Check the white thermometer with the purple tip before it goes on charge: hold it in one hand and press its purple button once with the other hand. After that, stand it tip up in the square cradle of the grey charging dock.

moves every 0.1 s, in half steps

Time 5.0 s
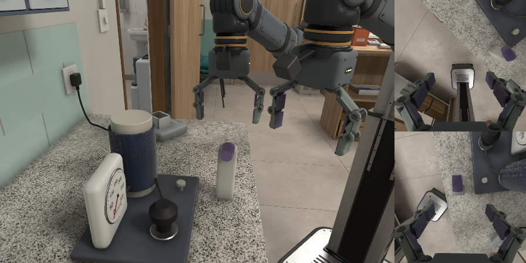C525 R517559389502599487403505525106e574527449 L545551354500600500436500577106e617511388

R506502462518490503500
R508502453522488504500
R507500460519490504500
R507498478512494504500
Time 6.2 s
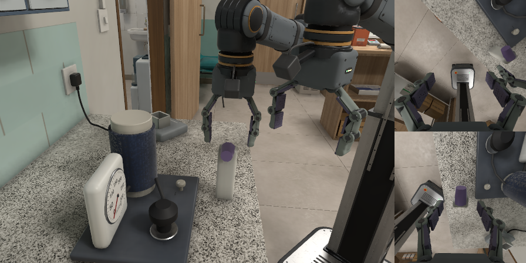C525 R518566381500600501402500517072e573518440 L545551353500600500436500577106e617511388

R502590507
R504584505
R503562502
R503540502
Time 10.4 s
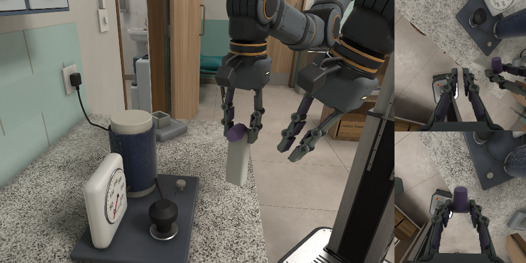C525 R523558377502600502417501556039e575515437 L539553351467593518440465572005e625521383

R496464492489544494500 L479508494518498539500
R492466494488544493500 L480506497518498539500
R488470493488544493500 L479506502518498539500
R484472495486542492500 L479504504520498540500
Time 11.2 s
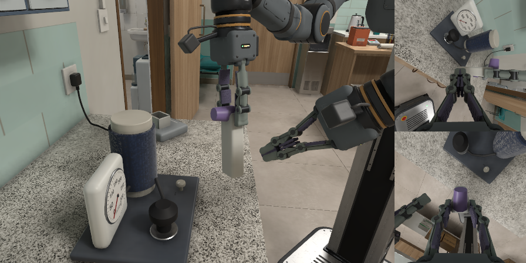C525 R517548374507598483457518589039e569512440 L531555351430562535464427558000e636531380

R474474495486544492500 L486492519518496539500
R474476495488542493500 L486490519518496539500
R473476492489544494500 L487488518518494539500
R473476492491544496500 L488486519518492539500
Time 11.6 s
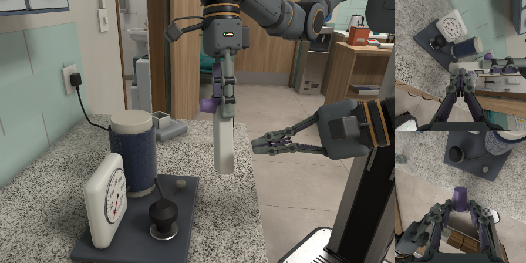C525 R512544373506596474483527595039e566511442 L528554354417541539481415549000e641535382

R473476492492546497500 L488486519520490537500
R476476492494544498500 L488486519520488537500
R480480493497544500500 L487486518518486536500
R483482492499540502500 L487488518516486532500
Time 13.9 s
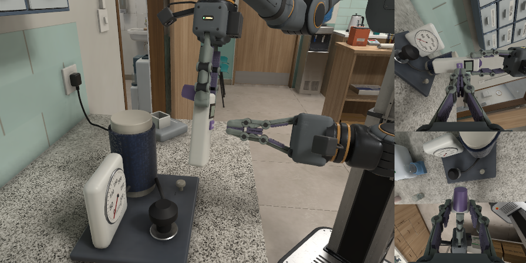C525 R505538369493596472528529591039e565508440 L517550362405500530509405531000e640537389

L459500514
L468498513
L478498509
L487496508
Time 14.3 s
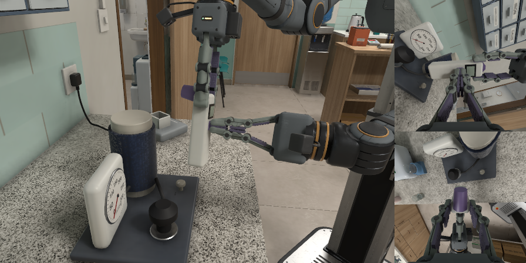C525 R504539369493596472528529591039e565508440 L511551363405501530509405531000e635532388

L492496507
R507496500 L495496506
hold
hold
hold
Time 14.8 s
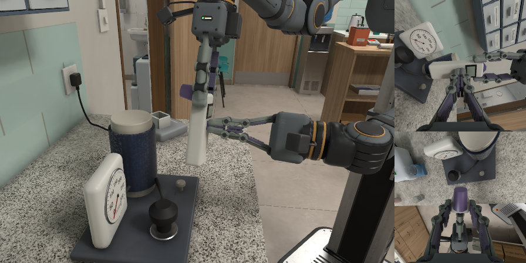C525 R504539369491596472529529591039e565508440 L510551364405501530509405531000e634531387

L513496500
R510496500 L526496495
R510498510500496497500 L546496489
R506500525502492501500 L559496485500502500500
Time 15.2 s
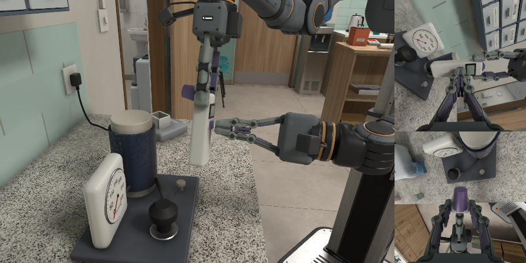C525 R505539370493596472528529592039e565508440 L515551362405501530509405531000e636534388

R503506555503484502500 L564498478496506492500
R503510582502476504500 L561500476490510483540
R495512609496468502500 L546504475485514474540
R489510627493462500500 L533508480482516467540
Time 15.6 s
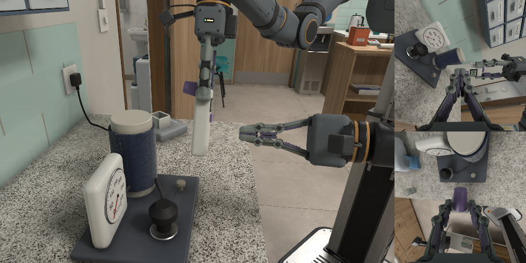C525 R505540381494595471516530594039e565517447 L523551358407511534502406535000e643538387

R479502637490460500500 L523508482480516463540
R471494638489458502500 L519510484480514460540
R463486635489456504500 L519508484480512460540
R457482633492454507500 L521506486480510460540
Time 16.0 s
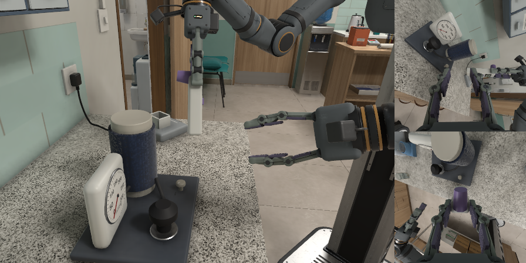C525 R500540404501593464492536593039e558524467 L527553355415535539485413546045e641535382

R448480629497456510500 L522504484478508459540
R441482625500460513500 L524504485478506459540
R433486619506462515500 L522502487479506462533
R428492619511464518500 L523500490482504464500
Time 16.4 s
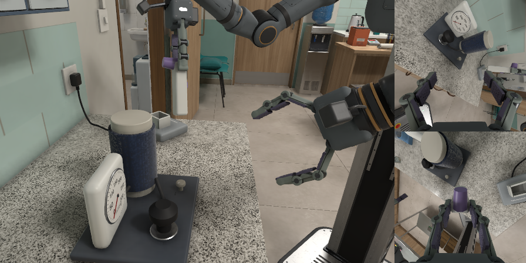C525 R488537429505593464463535586039e551520484 L530554352430562536466427559105e636531380

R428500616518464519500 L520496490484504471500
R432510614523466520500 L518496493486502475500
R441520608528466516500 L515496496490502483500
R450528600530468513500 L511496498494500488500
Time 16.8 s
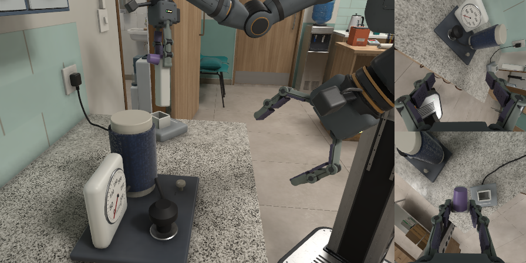C525 R476540448501597477443519580039e546513490 L533554351440573532457437564106e633528380

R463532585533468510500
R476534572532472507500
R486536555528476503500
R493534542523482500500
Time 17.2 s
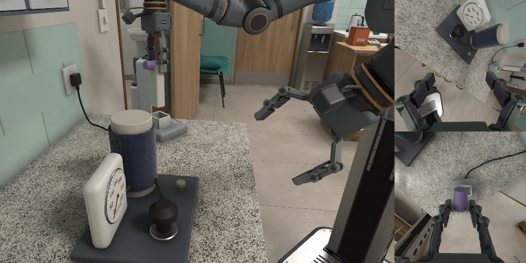C525 R470547461501600495430505571039e545511489 L533554351441575531455438565106e632527380

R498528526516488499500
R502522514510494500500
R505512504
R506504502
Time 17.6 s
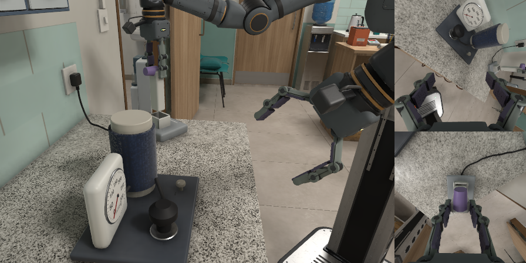C525 R470551463502600501427501568039e545511488 L533554351441575531455438565106e632527380

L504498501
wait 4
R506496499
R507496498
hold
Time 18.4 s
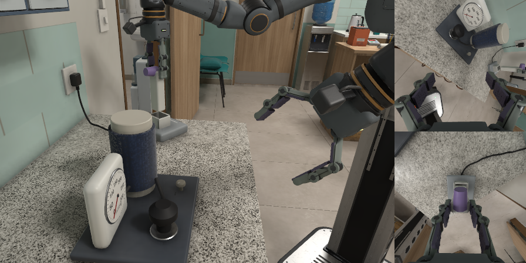C525 R470551463502600501427501568039e545511488 L533554351441575531455438565106e632527380

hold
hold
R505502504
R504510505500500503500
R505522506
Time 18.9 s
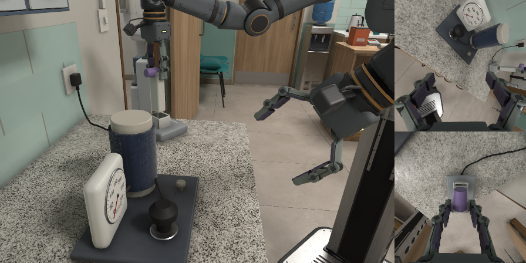C525 R470552464501600501427500568039e546512488 L533554351441575531455438565106e632527380

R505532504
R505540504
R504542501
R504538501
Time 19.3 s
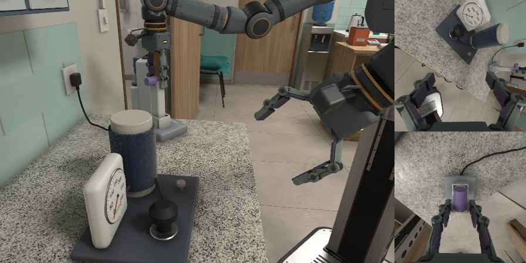C525 R470558464501600501427500568039e547514489 L533554351441575531455438565106e632527380

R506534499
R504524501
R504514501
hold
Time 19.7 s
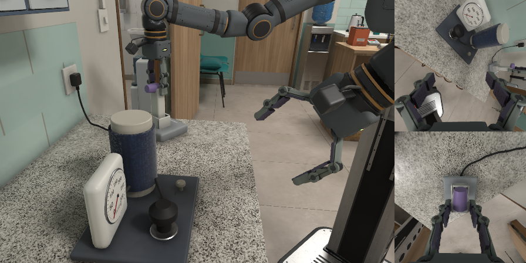C525 R470564464501600501427500568039e548515489 L533554351441575531455438565106e632527380

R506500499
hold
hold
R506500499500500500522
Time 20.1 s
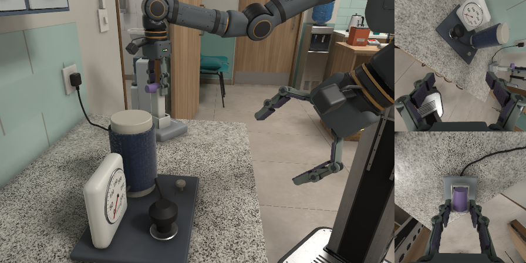C525 R470564464500600501427500568039e548516489 L533554351441575531455438565106e632527380

hold
hold
R504500501
hold
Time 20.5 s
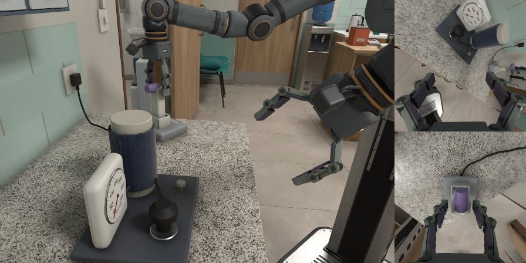C525 R470565464500600501427500568061e548516489 L533554351441575531455438565106e632527380

hold
R504488501500500500540
R504476501500500500540
R503448500500500500540
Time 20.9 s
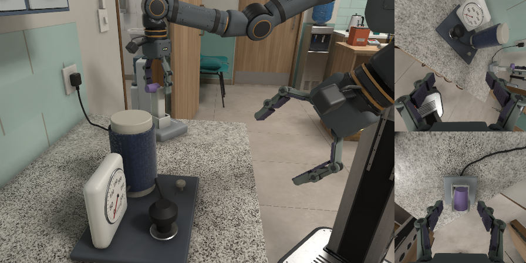C525 R470563464501600501427500568077e548516489 L533554351441575531455438565106e632527380

R504416498
R500390497500500503500
R492382497498500506500
R486394495497500508500
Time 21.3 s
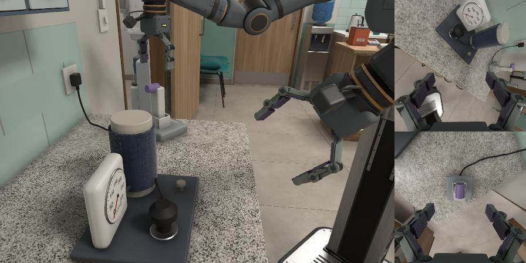C525 R469545464498600500427499568106e545511489 L533554351441575531455438565106e632527380

R485422494496500509500
R491452496
R497478498499500504500
hold
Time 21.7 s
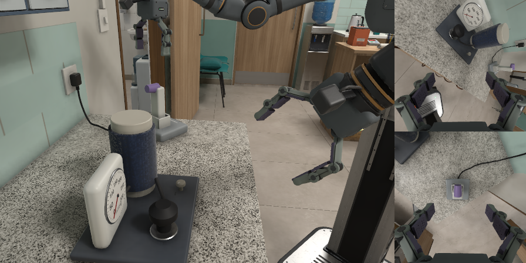C525 R467537463495600499427497568106e543507488 L533554351441575531455438565106e632527380

hold
hold
R504496501
hold
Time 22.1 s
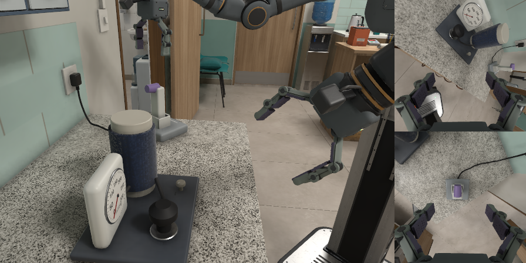C525 R467537463494600499427497568106e543507488 L533554351441575531455438565106e632527380

hold
hold
hold
hold
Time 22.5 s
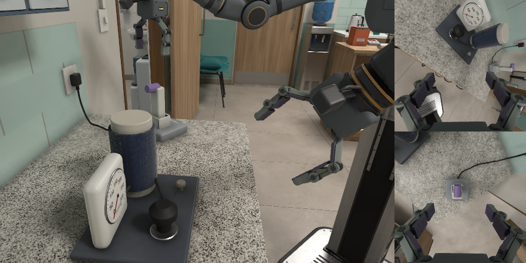C525 R467537463494600499427497568106e543507488 L533554351441575531455438565106e632527380

hold
hold
hold
hold
hold
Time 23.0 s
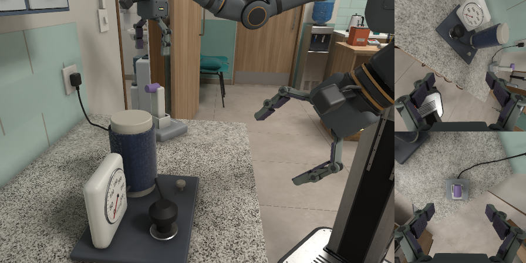C525 R467537463494600499427497568106e543507488 L533554351441575531455438565106e632527380

done
